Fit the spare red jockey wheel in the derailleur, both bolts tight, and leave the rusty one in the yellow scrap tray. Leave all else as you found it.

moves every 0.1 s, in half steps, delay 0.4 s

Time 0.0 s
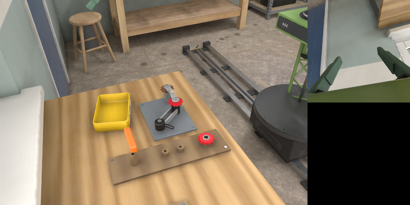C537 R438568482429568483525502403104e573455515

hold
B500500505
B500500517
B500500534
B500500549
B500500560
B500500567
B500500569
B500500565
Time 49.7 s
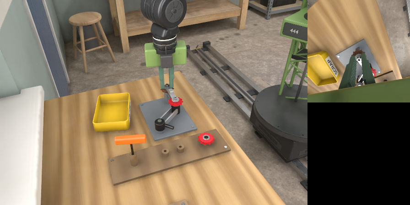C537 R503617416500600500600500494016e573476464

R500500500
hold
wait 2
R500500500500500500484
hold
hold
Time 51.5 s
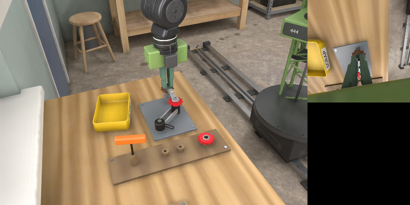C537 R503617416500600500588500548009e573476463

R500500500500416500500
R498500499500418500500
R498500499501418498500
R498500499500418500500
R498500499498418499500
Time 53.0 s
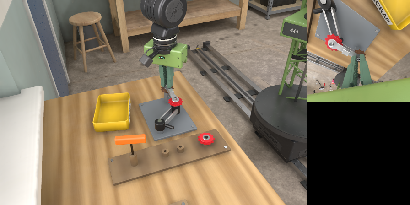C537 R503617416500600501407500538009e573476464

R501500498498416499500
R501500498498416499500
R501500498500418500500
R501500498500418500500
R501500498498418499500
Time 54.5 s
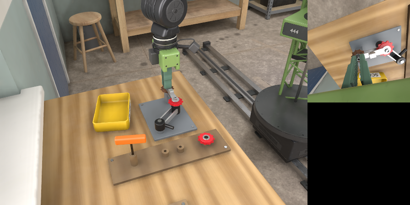C537 R502617416500600500529501404009e573476464

hold
R500500500500500500500
hold
R500500500500518500500
R500500500500544500500
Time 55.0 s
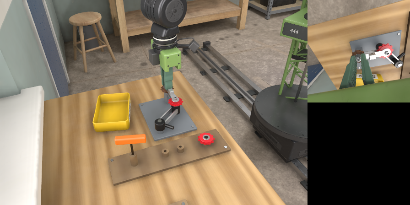C537 R503617416500600500533500406016e573476463

R500500500500566500500
R500500500500578500500
R500500500502582501500
R500500500502582501500
R500500500500582500500
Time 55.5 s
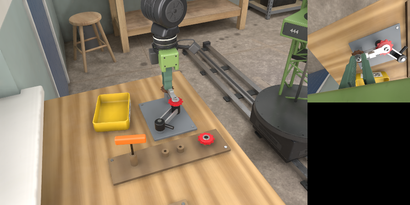C537 R503617416500600500505500400016e573476464

R500500500500582500500
R500500500500582500500
R500500500500584500500
R499500502500584500500
R500500500500582500500
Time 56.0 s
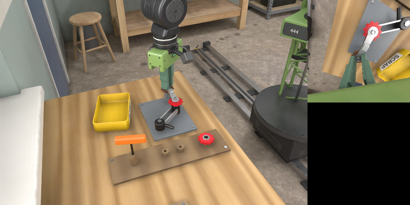C537 R503617416500600500434500425016e573476464

R500500500500582500500
R500500500500582500500
R500500500500582500500
R500500500500584500500
R500500500502584501500
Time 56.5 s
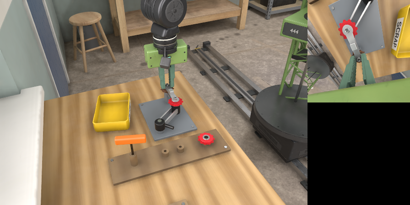C537 R503617416500600500401500486016e573476464

R500500500502582501500
R501500498500582500500
R500500500500582500500
R500500500500582500500
R500500500500582500500
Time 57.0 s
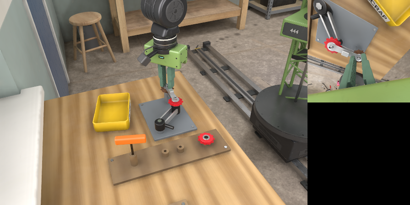C537 R503617416500600501425500566016e573476463

R500500500500584500500
R500500500500584500500
R500500500500582500500
R500500500500582500500
R500500500500582500500
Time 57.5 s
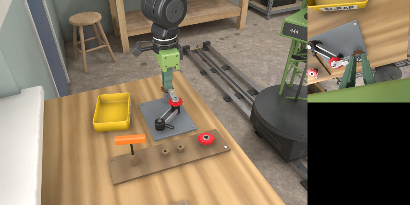C537 R503617416500600500493500600016e573476463

R500500500500582500500
R500500500502584501500
R500500500502584501500
R500500500500582500500
R500500500499582502500
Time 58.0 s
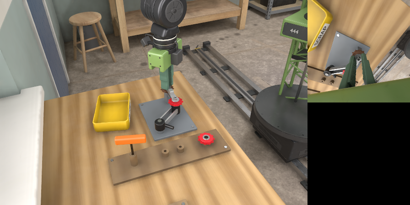C537 R503617416501600500565499576016e573476464

R500500500500576500500
R500500500500568500500
R498500499500546500500
hold
hold
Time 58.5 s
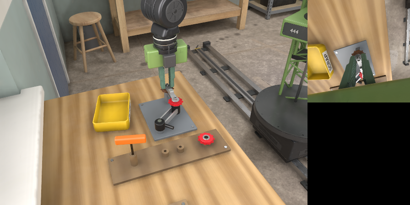C537 R503617416500600500599500517016e573476464

hold
R502500501
R502500501500500500484
hold
hold
hold
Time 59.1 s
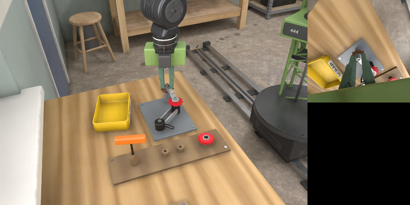C537 R503617416500600500600500490016e573476464

R502500501500496500500
R502500501500474500500
R502500501500450500500
R502500501500430500500
R502500501500420500500
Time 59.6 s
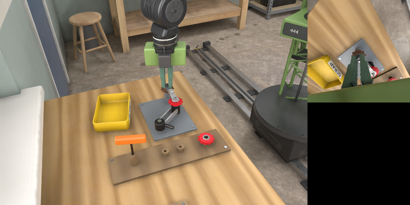C537 R503617416500600500600500490009e573476464

R502500501501416498500
R500500500501416498500
R500500500500416500500
R500500500500418500500
R500500500500418500500
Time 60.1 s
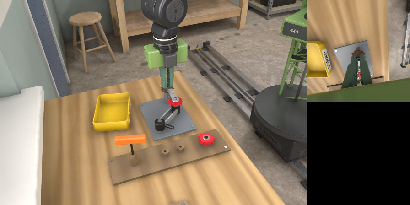C537 R503617416500600500590500545009e573476464

R500500500500418500500
R500500500500416500500
R500500500500416500500
R500500500500418500500
R501500498501418498500
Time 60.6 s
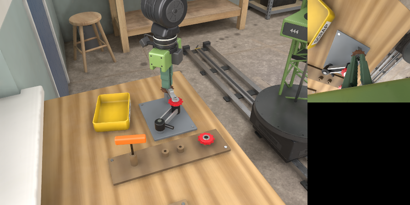C537 R503617416500600500539500592009e573476464

R501500498501418498500
R501500498498418499500
R500500500498416499500
R500500500500416500500
R501500498500418500500
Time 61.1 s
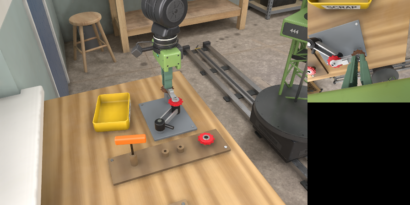C537 R503617416500600501456499590009e573476463

R501500498500418500500
R501500498500418500500
R501500498500416500500
R501500498498416499500
R501500498498418499500
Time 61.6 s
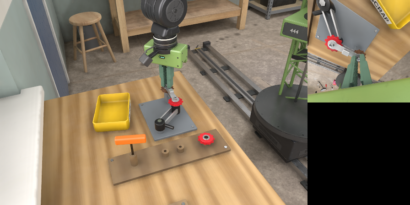C537 R503617416500600500406500533009e573476464

R501500498500418500500
R501500498500416500500
R501500498500416500500
R501500498500418500500
R503500499500418500500
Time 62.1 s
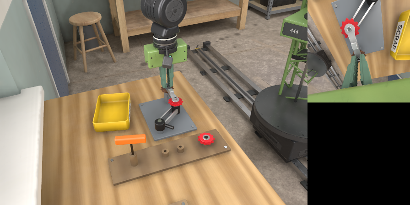C537 R503617416500600500407500464009e573476464

R503500499501418498500
R503500499501418498500
R503500499498418499500
R503500499498426499500
R503500499501438498500
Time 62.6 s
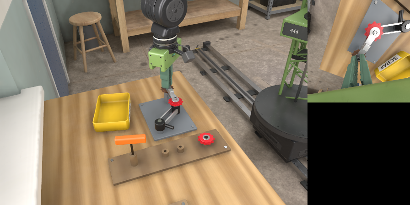C537 R502617416500600500459500409009e573476464

R503500499501462498500
hold
hold
hold
R503500499500500500510
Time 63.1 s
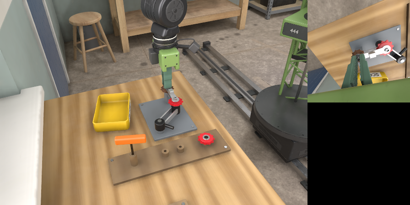C537 R502617416500600501531501405009e573476464

R503500499500500500507
hold
hold
R499500502500516500500
R500500500500540500500
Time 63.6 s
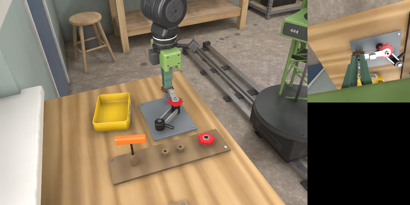C537 R503617416500600500534500406012e573476463

R500500500500562500500
R500500500500574500500
R500500500500580500500
R500500500500582500500
R498500499500584500500
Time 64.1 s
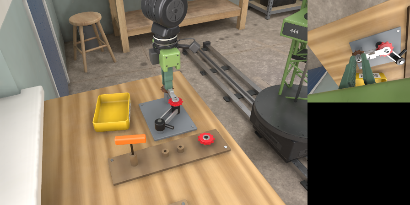C537 R503617416500600500514500401016e573476464

R500500500500584500500
R500500500500582500500
R500498500500582500500
R500500500500582500500
R500500500502582501500
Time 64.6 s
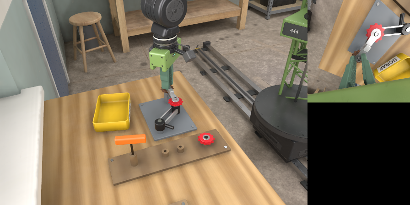C537 R503617416500600500442500419016e573476464

R500500500502582501500
R500500500500584500500
R500500500500584500500
R500500500500582500500
R500500500500582500500
